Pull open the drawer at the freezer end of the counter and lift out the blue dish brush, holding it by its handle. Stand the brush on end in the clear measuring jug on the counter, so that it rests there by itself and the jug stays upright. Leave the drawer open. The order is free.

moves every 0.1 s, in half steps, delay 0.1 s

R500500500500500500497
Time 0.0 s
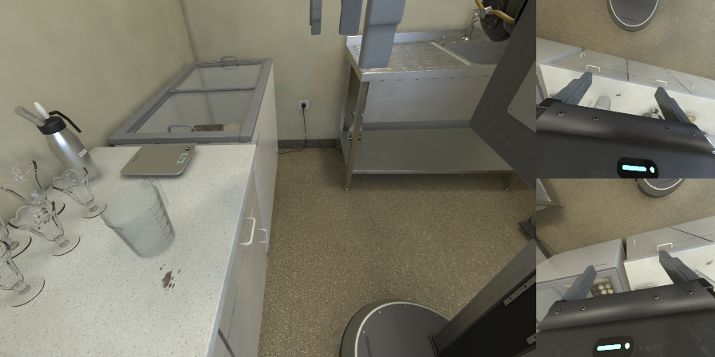C539 R528532427500600500489500401110e590453439 L520516313500600500490500401110e551433251

R502508502500494502500
R505524503501486506494
R507540507500478510500
R510550510501470514494
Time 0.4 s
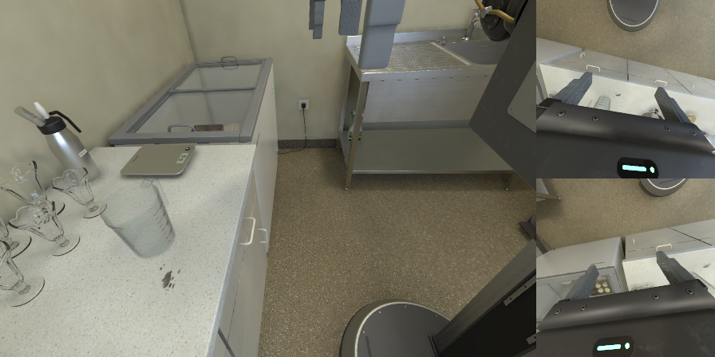C539 R529537428496600500499500400102e592457442 L520516313500600500490500401110e551433252

R513556512501466514500
R512558510501464514495
R510558508503464516500
R510560508503466516494
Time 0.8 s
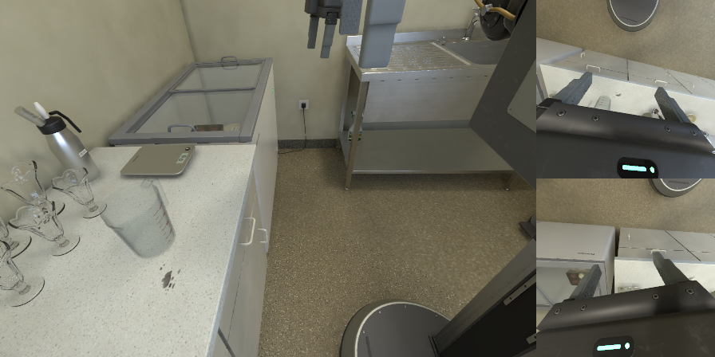C539 R531549430485599499526503403091e599469452 L520516313500600500490500401110e551433252

R510560508501466516500
R510558508501466516495
R507560507503466516500
R507562503503466516495
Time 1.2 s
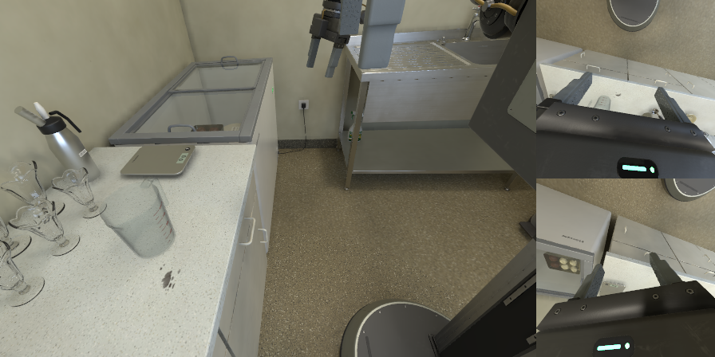C539 R533563432474596494549508413080e606487461 L520516313500600500490500401110e551433251

R502562500503466516500e530598527
R499564494503466518495e531570514
R496564491503466518500e532532506
R496564489504466520495e522508498
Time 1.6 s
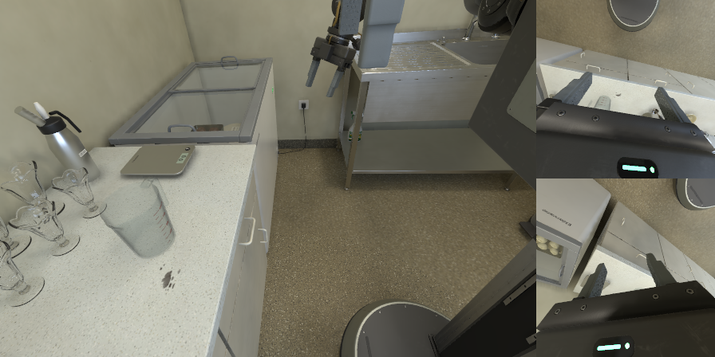C539 R532579430462592487571519432065e613503465 L520516313500600500490500401110e551433251

R494566489504468520500
R491568485504470520495
R486570480502470522500
R481572475502470522495
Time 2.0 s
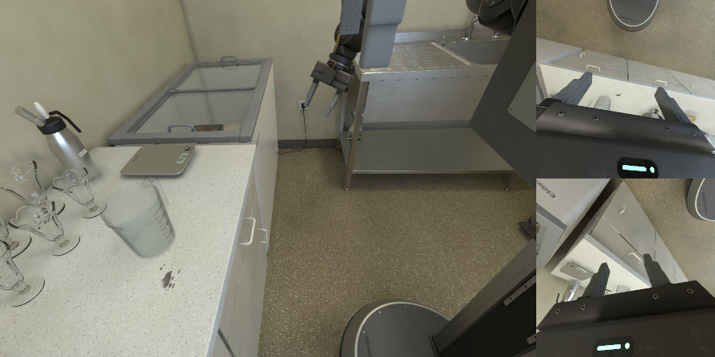C539 R530592427453586480580531448060e614506465 L520516313500600500490500401110e551433251

R475572468503472524500
R468574461503472526496
R462578454505472527500
R455576450503474528497
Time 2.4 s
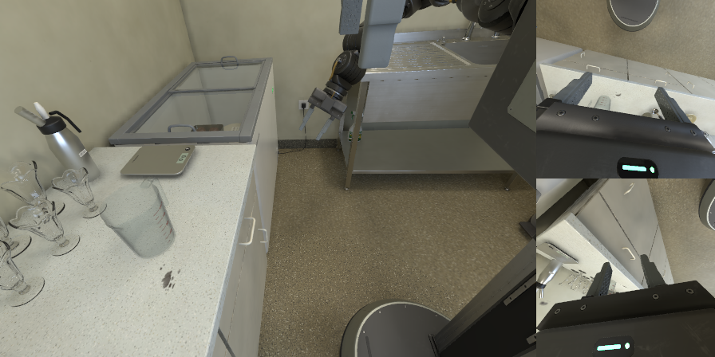C539 R522610417442575470581550470048e609522466 L520516313500600500490500401110e551433252

R450576443501478528500
R447574437501482528497
R443572436503482528500
R443568436503484526496
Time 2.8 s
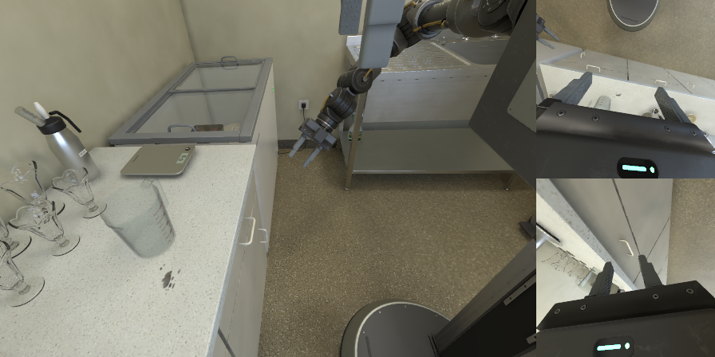C539 R510626404432563461572567482041e603547462 L520516313500600500490500401110e551433252

R442568434501484528500
R445566435501484528500
R442568434501484526500
R440566434501486524496
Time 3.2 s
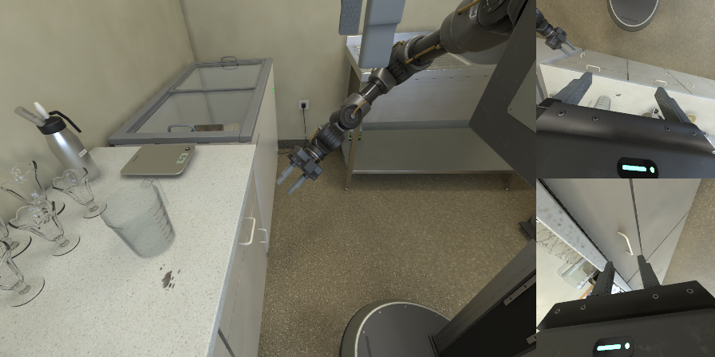C539 R497641389426549453559580491037e596571450 L520516313500600500490500401110e551433252

R438564435500488522500
R435560437501490516500
R432552444502494510500
R431542448501498504500
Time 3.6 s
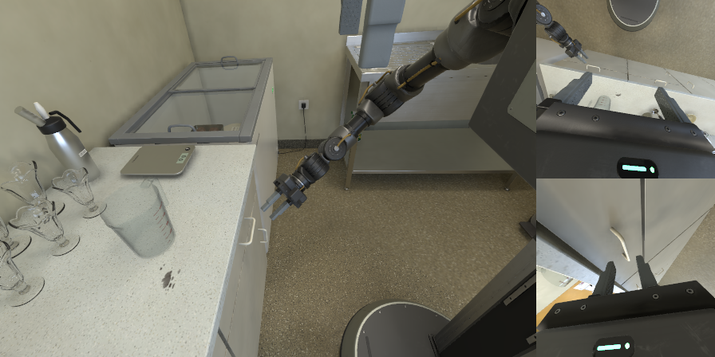C539 R484652378425541448550586495037e584586433 L520516313500600500490500401110e551433252

R443532458
R457524470
R474514483
R489504494
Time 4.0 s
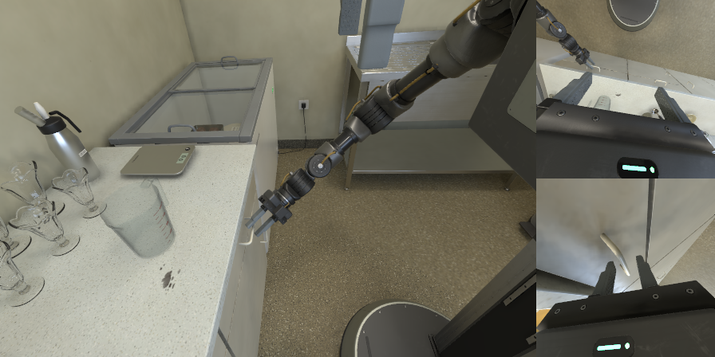C539 R474658370425541448550586495037e575591423 L520516313500600500490500401110e551433252

hold
R502500500500500500463
hold
R500500500
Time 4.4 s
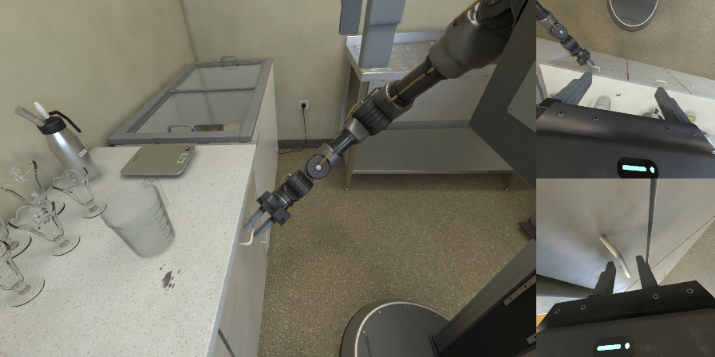C539 R474658370425541448550586495023e575591423 L520516313500600500490500401110e551433252

hold
hold
hold
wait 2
R522502498500500498500
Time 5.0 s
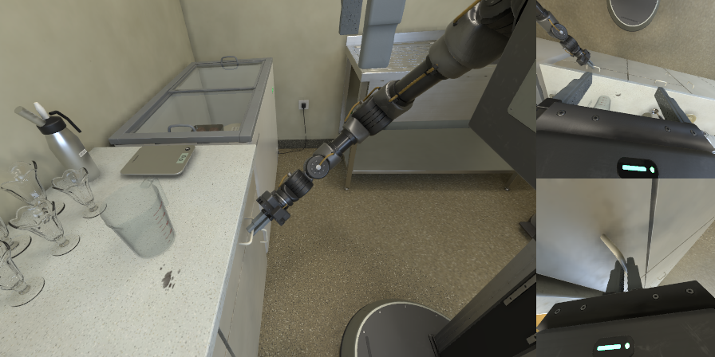C539 R474657370425541448550586495008e574591423 L520516313500600500490500401110e551433252

R544502495499500496500
R572502492499500494500
R602502488498500492500e563492539
R620502489498498490500
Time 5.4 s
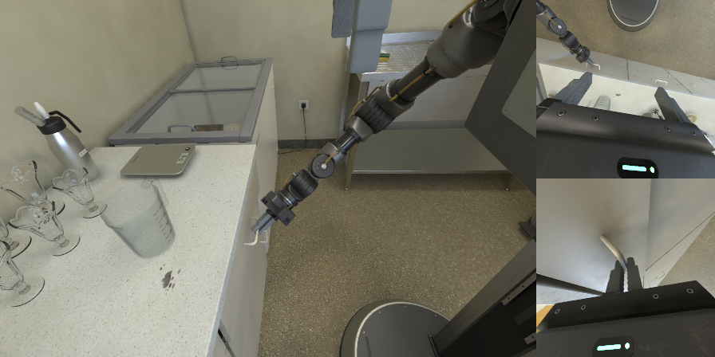C539 R483657369425543450552585495008e582590428 L519516313501600500490500401110e551433252

R616504489496498491500
R604504490496498491500 L502498498
R600504491496498491500
R602504490496498491500 L498500500
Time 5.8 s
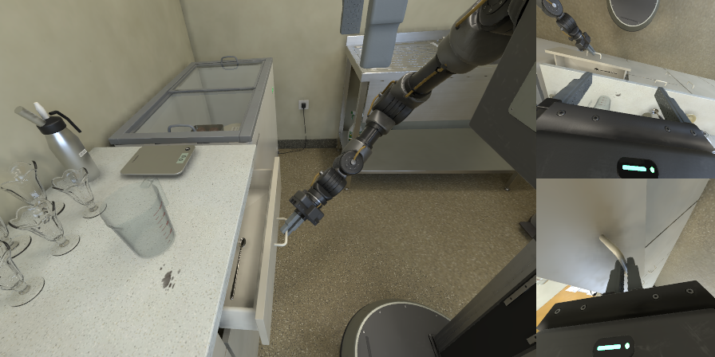C539 R504658367427547450557582495008e596588434 L520516313500600500490500401110e551433251

R608504491496498491500
R612504490496498491500
R610504491496498491500
R606504491496498491500
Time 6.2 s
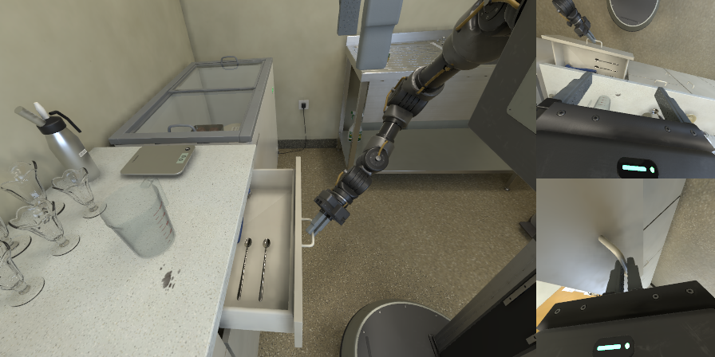C539 R528658365430550449561579494008e608585438 L520516313500600500490500401110e551433251

R604504492496498491500
R606504491496498489500
R606504491496498489500e542478516
R598504491496498491500
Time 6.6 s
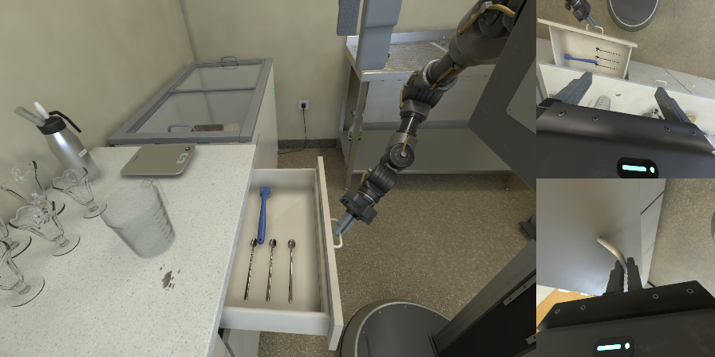C539 R545658363433553449565576494008e618582441 L520516312500600500490500401110e551433251

R586504493496498493500
R568504495496498493500
R552504496
R535504499
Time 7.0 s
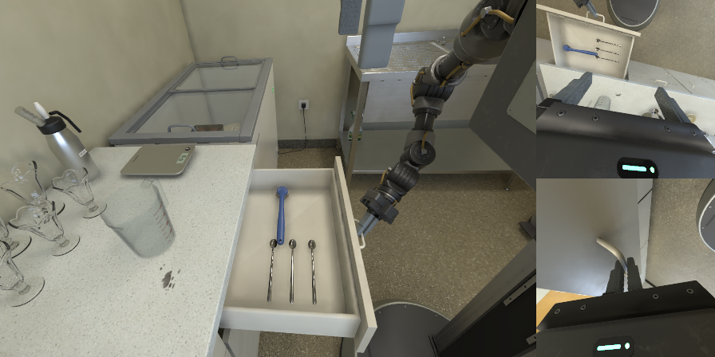C539 R557658362434555448567574494008e624579441 L520516313500600500490500401110e551433251

L502500502
hold
hold
R513504502497500496520
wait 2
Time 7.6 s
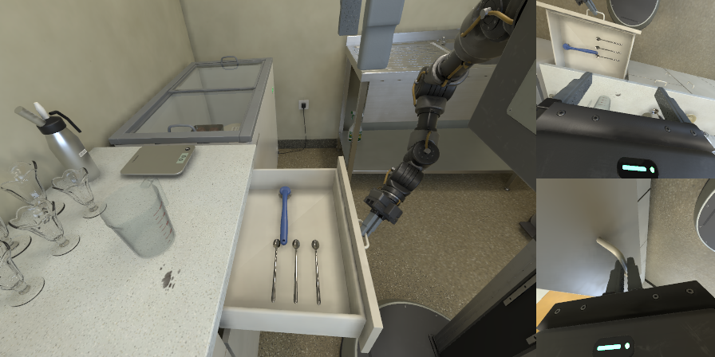C539 R558658362435555448567574493008e625579441 L520516313500600500490500401110e551433251

hold
hold
hold
R507488505500498498500
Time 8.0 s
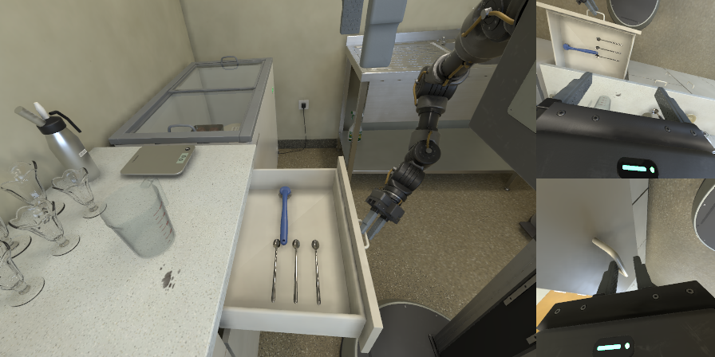C539 R560658362435555448568573493028e625579442 L521516313500600500490500401110e551433252

R522470516499498496500
R527448515497494494507
R520422498488484492500
R506410480480478492511
